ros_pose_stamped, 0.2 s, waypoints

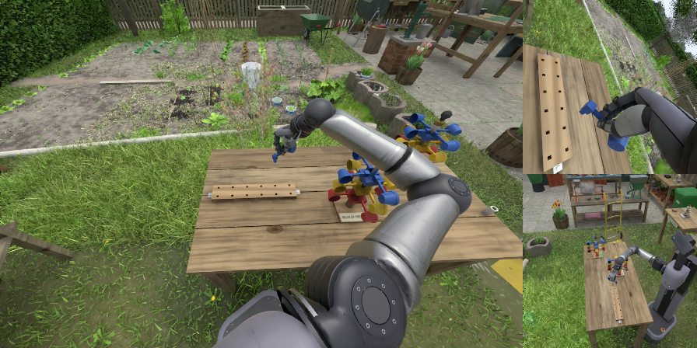R 450 -345 236, -4 2 -100, 99 10 -4, 1, tips 13 32 104, 20 46 105, 6 46 105, -8 36 47. Base. Head -33 50. Camera 115 -45 645, 54 -35 -77, -54 -84 0
pose: {position: {x: 0.4504, y: -0.3451, z: 0.2362}, orientation: {x: -0.670, y: -0.742, z: 0.007, w: 0.020}}
gripper: {position: 0.0012}
thumb: {thumb_x: 0.0128, thumb_y: 0.0325, thumb_z: 0.1042}
index: {index_x: 0.0200, index_y: 0.0460, index_z: 0.1054}
middle: {middle_x: 0.0059, middle_y: 0.0464, middle_z: 0.1053}
ring: {ring_x: -0.0084, ring_y: 0.0358, ring_z: 0.0467}
base: {forward: 0.0000, left: 0.0000, turn_left: 0.000}
head: {pan: -0.576, tilt: 0.871}

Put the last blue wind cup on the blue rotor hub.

pose: {position: {x: 0.3997, y: -0.4100, z: 0.2625}, orientation: {x: -0.749, y: -0.662, z: 0.012, w: 0.011}}
gripper: {position: 0.0000}
thumb: {thumb_x: 0.0148, thumb_y: 0.0461, thumb_z: 0.0988}
index: {index_x: 0.0182, index_y: 0.0393, index_z: 0.1029}
middle: {middle_x: 0.0048, middle_y: 0.0403, middle_z: 0.1022}
ring: {ring_x: -0.0083, ring_y: 0.0358, ring_z: 0.0466}
base: {forward: -0.0001, left: -0.0002, turn_left: 0.000}
head: {pan: -0.573, tilt: 0.871}
